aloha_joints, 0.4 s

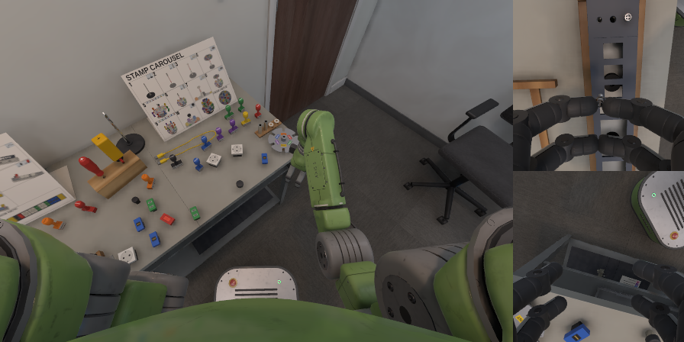R joints -6 -20 65 65 124 142 -17, 467 -160 125, 0 0 -100, -84 54 0, 64, tips 18 -40 147, 18 40 146, -18 40 146, -18 -40 146. L joints 83 -9 61 54 49 -133 1, 136 625 110, 0 0 -100, -82 -57 0, 3, tips 18 10 131, 18 -9 131, -18 -6 130, -18 7 130. Torso joints 751. Base. Camera 99 -2 800, 49 -1 -87, -2 -100 0
[1.446, -0.165, 1.068, 0.937, 0.863, -2.325, 0.014, 0.02, 0.018, 0.010, 0.131, 0.018, -0.009, 0.131, -0.018, -0.006, 0.130, -0.018, 0.007, 0.130, -0.097, -0.349, 1.140, 1.130, 2.173, 2.481, -0.303, 0.51, 0.018, -0.040, 0.147, 0.018, 0.040, 0.146, -0.018, 0.040, 0.146, -0.018, -0.040, 0.146, 0.751, 0.000, 0.000, 0.000]

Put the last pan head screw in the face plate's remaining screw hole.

[1.449, -0.163, 1.067, 0.935, 0.864, -2.325, 0.012, 0.00, 0.018, 0.007, 0.129, 0.018, -0.005, 0.129, -0.018, -0.004, 0.129, -0.018, 0.004, 0.129, -0.098, -0.354, 1.143, 1.134, 2.171, 2.482, -0.303, 0.51, 0.018, -0.040, 0.147, 0.018, 0.040, 0.146, -0.018, 0.040, 0.146, -0.018, -0.040, 0.146, 0.751, 0.055, -0.050, 0.046]
